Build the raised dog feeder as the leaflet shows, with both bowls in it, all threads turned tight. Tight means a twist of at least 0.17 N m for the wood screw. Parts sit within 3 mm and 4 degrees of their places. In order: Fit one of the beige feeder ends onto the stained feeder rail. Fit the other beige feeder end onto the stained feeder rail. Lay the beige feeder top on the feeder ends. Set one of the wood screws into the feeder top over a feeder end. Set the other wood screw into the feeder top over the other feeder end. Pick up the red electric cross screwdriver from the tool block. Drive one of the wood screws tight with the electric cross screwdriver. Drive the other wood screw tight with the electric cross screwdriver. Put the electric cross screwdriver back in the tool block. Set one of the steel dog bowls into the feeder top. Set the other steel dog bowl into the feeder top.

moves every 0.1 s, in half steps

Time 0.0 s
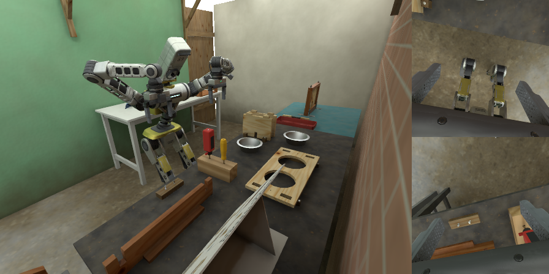C524 R442572468500600500565500576110e371516481 L512569536500600500435500424110e532527605

hold
R500496500 L500496500
R500484500e500484500 L500484500e500484500
R500468500e500468500 L500468500e500468500
R500456500e500458500 L500456500e500458500
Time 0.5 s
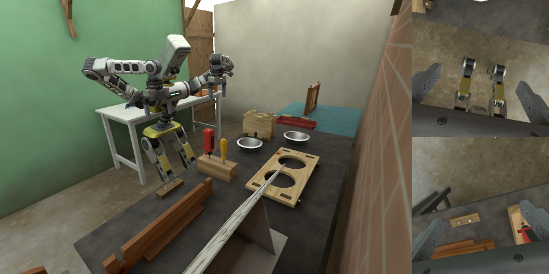C524 R442567468500600500565500576110e371513481 L512564536500600500435500424110e532523605

R500448500e501456503 L500448500e498454499
R500450500e501456503 L500450500e498456499
R500458500e500458500 L500458500e500458500
R500460500e500458500 L500460500e500458500
R500460500e500458500 L500460500e500458500
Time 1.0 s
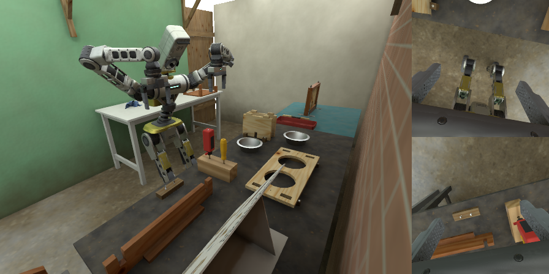C524 R442555468500600500565500576110e371501481 L513553536500600500435500424110e531512605

R500460500e500458500 L500460500e500460500
R500460500e500460500 L500460500e500460500
R500462500e500460500 L500462500e500460500
R500466500e499462497 L500466500e502462501
R500474500e500464496 L500474500e504466500
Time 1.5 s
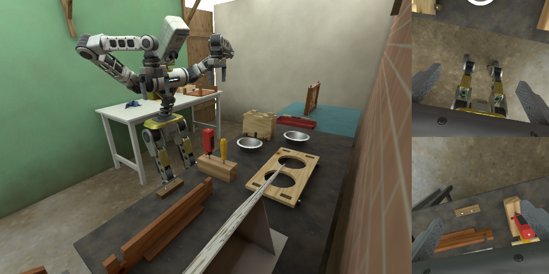C524 R442544468500600500565500576110e371490481 L512542536500600500435500424110e531501605

hold
hold
hold
hold
hold
hold
